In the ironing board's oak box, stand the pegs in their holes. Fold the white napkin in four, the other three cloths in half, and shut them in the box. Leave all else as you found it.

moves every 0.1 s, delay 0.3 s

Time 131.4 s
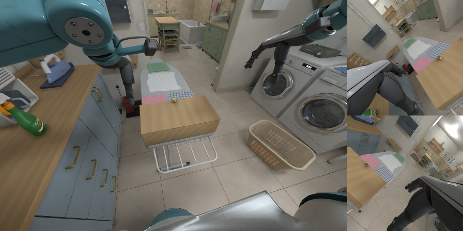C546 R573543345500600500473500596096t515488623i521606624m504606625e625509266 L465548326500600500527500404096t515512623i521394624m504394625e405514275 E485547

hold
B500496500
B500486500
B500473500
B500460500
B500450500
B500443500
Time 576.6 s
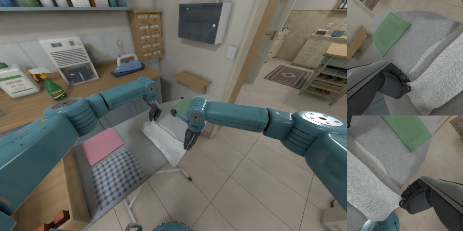C542 R514616323463583458555556562000t516544622i522554625m504552624e582553293 L467616367458587475441453435000t514456623i522446625m504449623e432553307 E506543

hold
R500500500500500500500
hold
hold
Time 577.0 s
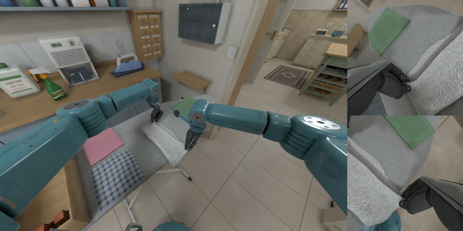C542 R515619324461581457554558560000t516544622i522554625m504552624e583555292 L468619368456586474442451435000t514456623i522446625m504449623e436554307 E506543

R500500500
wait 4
L501500501
R502500501 L502501503
R504501503 L504501504
R505502505 L505502505
R504502504 L504501504
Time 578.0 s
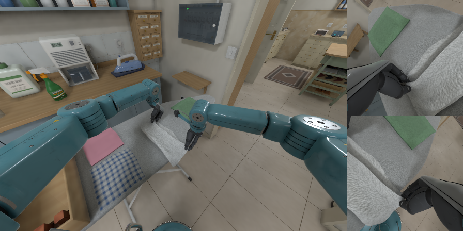C542 R515619324461581457554558560000t516544622i522554625m504552624e583555292 L469619369456586474442451435000t514456623i522446625m504449623e437554307 E506543

R503501502 L503501503
hold
hold
hold
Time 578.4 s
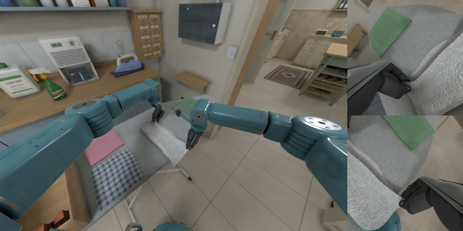C542 R517619326461581457554558560000t516544622i522554625m504552624e583555292 L470619370456586474442451435000t514456623i522446625m504449623e441554307 E506543

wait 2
R500499501t501511496i498489496m500498499 L500499500t503487495i498511495m500501499
Rt500504499i498495498m500501500 Lt502495499i498505498m500498501
R500498500t499493501i499504500m500507501 L501498501t501507501i499496500m500493502
R501498500t500489502i500506500m500508501 L501498501t501511502i499494500m500491502
R501498501t500488502i500506500m500507501 L501498501t502511502i500494500m500493501
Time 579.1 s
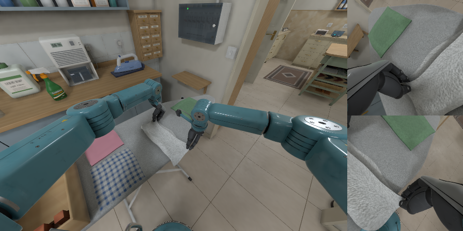C542 R517619326461581457554558560000t516544622i522554625m504552624e583555292 L470619371456586474442451435000t514456623i522446625m504449623e442554308 E506543

R501498501t500490501i500507500m500506500 L500498500t500510501i500493500m500493500
R500497501i500505500m500504500 L500497500t500505500m500496500
R501497501t500494500i500506500m500506500 L501497501t500506500i500494500m500494500
R502497502501499499500 L503497502501500500500t500503500i500496500m500497500
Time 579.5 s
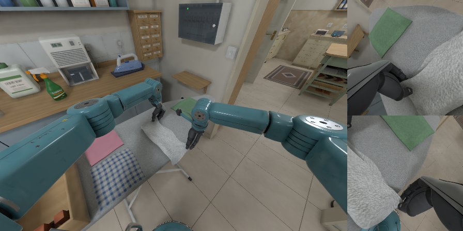C542 R517619326461581457554558560009t515535624i521559625m504560625e584555292 L471619371456586474442451435010t515465624i521441625m504440625e443553308 E506543

R504496503502499498500t500496500i500504500m500504500 L504496503503500498500t500504500i500496500m500496500
R506495505503499498500 L505495504505500497500t500503500i500497500m500497500
R506494506504498497500t500498500 L506495505506501496500
R506493505504498496500t500498500i500502500m500502500 L507494504506501496500t500502500i500498500m500498500
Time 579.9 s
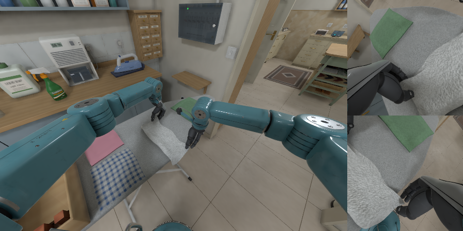C542 R518617327462582457554557561024t515527624i521566625m504567625e584554292 L472617372456586475442452434024t515472624i521434625m504434625e442553308 E506543

R506492505505498496500 L506493503506501496500
R506491504506497495500 L506491501506502495500t500502500
R505488502507495495500 L506488499507502494500
R503486501507495494500t500499500i500501500m500501500 L505485497507501493500i500499500m500499500
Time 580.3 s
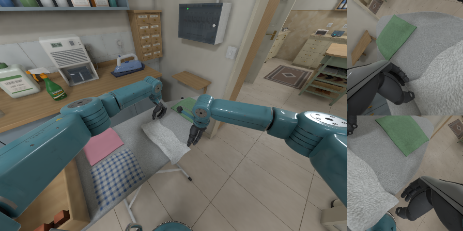C542 R521615329467586461555551566029t515525624i521569625m504569625e585551292 L474615374461590483439461431029t515475624i521431625m504431625e437553308 E506543

R503485500508495494500e501485502 L505485496506501493500e476495498
R503485501508495494500t500498500i500501500m500501500 L505486497506502493500t500501500i500499500m500499500
R503486501507495494500 L505486497506502494500
R502489500506496495500 L504488497505501495500
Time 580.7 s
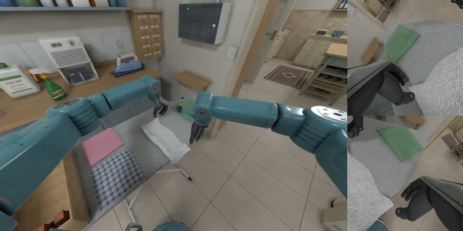C542 R523610330476592468555540574031t515524624i521570625m504570625e586546293 L477609373469595493434474429031t515476624i521430625m504430625e427552307 E506543

R502492500505497497500 L502492498503501496500
R502496500503498498500 L501496499
R501498501 L501498500501500499500
hold
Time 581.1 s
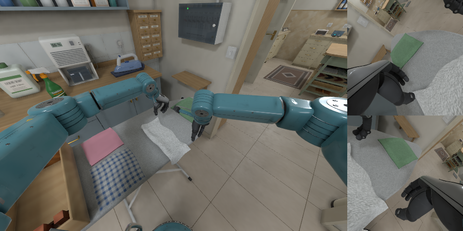C542 R524604331484596476552528580033t515523624i521571625m504571625e586542293 L479604372476597501431484429033t515477624i521429625m504429625e422551306 E506543

hold
hold
R501500498501499500500i500501500m500501500 L497502498498499500500t500499500i500501500m500501500
R503500496503498499500t501499500 L494505496496498499500t500497500i500502500m500502500
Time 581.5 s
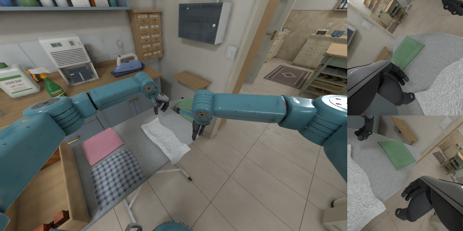C542 R525603331487597479551525582033t515522624i521571625m504571625e586541293 L480603372478597503431487429033t515477624i521429625m504429625e420551306 E506543

R506500492505498497500 L488508494494496499500t500495500i500504500m500505500
R508500490507497496500i500501500m500501500 L483511492491495499500t500495500i500504500
R510500489509496496500t500499500 L479513490489494499500t500495500i500504500m500505500
R511500488509496496500t500499500i500501500m500501500 L480514490489494498500t500496500i500504500m500505500
